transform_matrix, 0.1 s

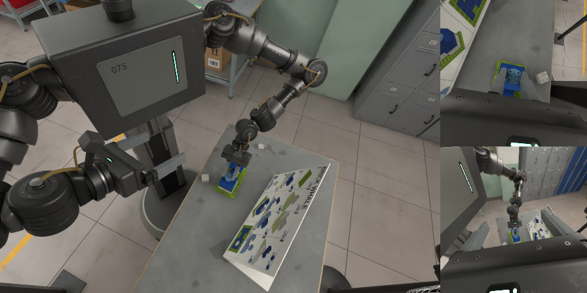R 338 -80 1328, -19 93 -31, 94 26 22, 110. L 314 156 898, 24 -52 -82, -90 -43 0, 30. Base. Camera 620 -146 1715, -45 36 -82, 60 80 3
right matrix: -0.288 0.939 -0.186 0.338 0.253 0.262 0.931 -0.080 0.924 0.222 -0.313 1.328; gripper: 0.110
left matrix: 0.353 -0.904 0.243 0.314 -0.740 -0.429 -0.519 0.156 0.573 0.004 -0.820 0.898; gripper: 0.030
base: 0.000 0.000 0.000

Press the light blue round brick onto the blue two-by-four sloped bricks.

right matrix: -0.289 0.939 -0.186 0.338 0.252 0.262 0.932 -0.080 0.924 0.222 -0.313 1.328
left matrix: 0.356 -0.901 0.246 0.314 -0.736 -0.433 -0.520 0.156 0.575 0.004 -0.818 0.895; gripper: 0.000
